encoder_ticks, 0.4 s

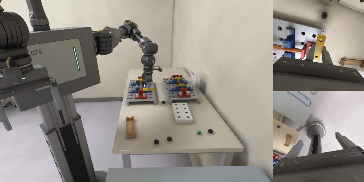R joints 119 27 -81 138 -84 34 -155, 352 -159 389, 0 0 -100, 0 -100 0, 110. L joints 76 121 -108 132 -63 -13 -40, 108 565 126, 0 0 -100, 68 -73 0, 23. Torso joints 855. Camera 801 -205 611, -66 61 -43, 70 71 -6
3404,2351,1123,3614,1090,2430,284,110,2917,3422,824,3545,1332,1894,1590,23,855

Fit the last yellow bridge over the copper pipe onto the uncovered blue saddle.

3398,2350,1119,3616,1091,2422,285,110,2915,3611,774,3444,1388,1963,1308,0,859
